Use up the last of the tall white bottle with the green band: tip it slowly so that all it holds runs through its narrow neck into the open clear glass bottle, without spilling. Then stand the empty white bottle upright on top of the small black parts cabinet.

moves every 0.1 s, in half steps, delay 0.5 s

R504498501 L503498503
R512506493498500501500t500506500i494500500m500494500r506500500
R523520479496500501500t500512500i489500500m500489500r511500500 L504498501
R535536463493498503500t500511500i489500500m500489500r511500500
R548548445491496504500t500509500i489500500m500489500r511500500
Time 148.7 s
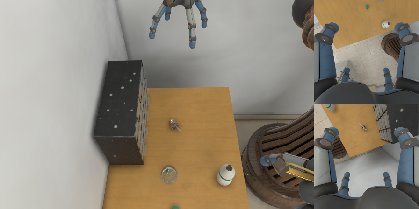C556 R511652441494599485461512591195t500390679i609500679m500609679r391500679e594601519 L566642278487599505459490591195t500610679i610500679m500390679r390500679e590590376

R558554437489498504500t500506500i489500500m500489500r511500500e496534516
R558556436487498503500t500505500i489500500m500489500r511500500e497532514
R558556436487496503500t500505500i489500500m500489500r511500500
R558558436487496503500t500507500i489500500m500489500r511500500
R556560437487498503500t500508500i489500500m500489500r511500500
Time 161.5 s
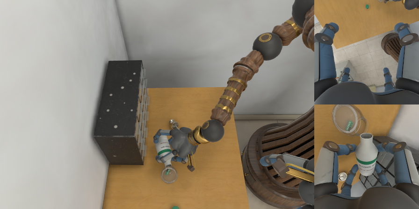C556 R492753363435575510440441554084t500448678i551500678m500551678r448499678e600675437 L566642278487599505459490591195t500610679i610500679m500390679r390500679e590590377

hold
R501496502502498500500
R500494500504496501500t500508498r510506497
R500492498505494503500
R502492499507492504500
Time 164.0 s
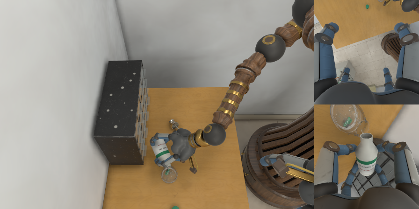C556 R489751360429570511437431535084t500448678i551500678m500551678r448499678e602674433 L566642278487599505459490591195t500610679i610500679m500390679r390500679e590590377

R504494501503498503500e509490479
R504492501503498503500
R506496501504496501500
R503494503503496503500
R503494503505496503500
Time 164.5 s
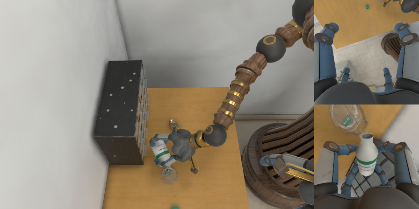C556 R489750360427568511437428530083t500448678i551501678m501551678r449499678e602674432 L566642278487599505459490591195t500610679i610500679m500390679r390500679e590590377

R504494501507496504500
R504492499507494504500
R504492501507494506500
R504492501507494506500
R504492501507494506500
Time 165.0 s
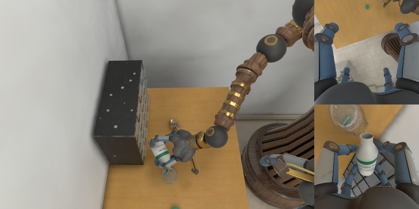C556 R488749359426566511438426525083t500449678i551502678m501551678r449499678e602673432 L566642278487599505459490591195t500610679i610500679m500390679r390500679e590590377

R504492499509494506500
R504492499511494507500t500508498i490497498m498490498
R505490495511494507500
R505490495510494509500
R507490496510494509500
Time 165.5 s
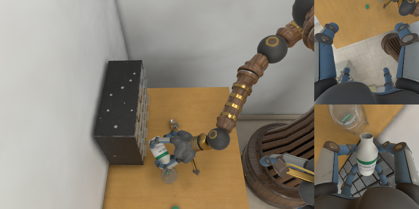C556 R488748358422561512440421516083t500449678i551502678m501551678r449499678e603673431 L566642278487599505459490591195t500610679i610500679m500390679r390500679e590590377

R506492499510494509500
R507492497512494509500
R507492497512494509500i489499497m499489497
R507490496512494509500
R507490497512494509500
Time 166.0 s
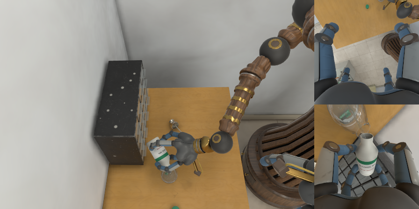C556 R488746356417555512445417505083t500449678i551501678m501551678r449499678e605674428 L566642278487599505459490591195t500610679i610500679m500390679r390500679e590590377

R509492498510494509500
R508492500508496508500
R508494500507498506500
R508494500505498503500
hold
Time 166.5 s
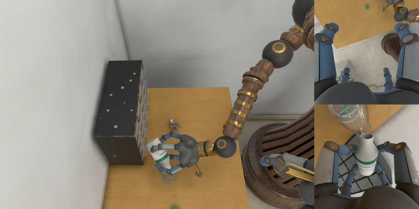C556 R488745354413547513452413492082t500449678i551502678m501551678r449499678e607675425 L566642278487599505459490591195t500610679i610500679m500390679r390500679e590590377

hold
hold
hold
hold
R504494507
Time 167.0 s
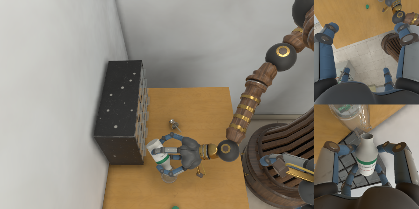C556 R488744352409540514458411483082t500449678i551502678m501551678r449499678e610676422 L566642278487599505459490591195t500610679i610500679m500390679r390500679e590590377

hold
hold
hold
hold
hold
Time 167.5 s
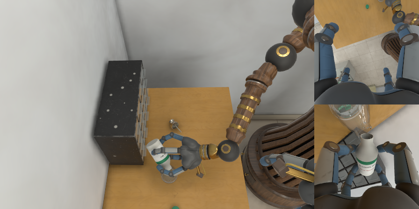C556 R488744352409540514458411483082t500449678i551502678m501551678r449499678e610676422 L566642278487599505459490591195t500610679i610500679m500390679r390500679e590590377

hold
hold
hold
hold
hold
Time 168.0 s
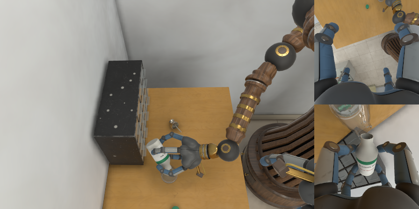C556 R488744353409540514458411483082t500449678i551502678m501551678r449499678e609676423 L566642278487599505459490591195t500610679i610500679m500390679r390500679e590590377

hold
hold
hold
hold
hold
